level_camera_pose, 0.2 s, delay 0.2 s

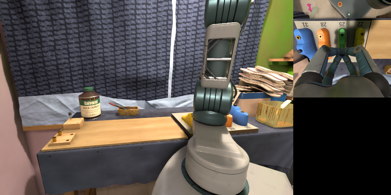R 310 168 643, 0 100 0, -81 0 59, 8, tips 0 -13 157, 14 0 157, 0 13 158, -13 0 157. Base. Camera 324, 0 25 97, 100 -1 0
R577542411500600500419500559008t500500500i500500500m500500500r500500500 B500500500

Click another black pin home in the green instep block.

R578542411499600504419497559000t500513493i479500487m498476485r523500486
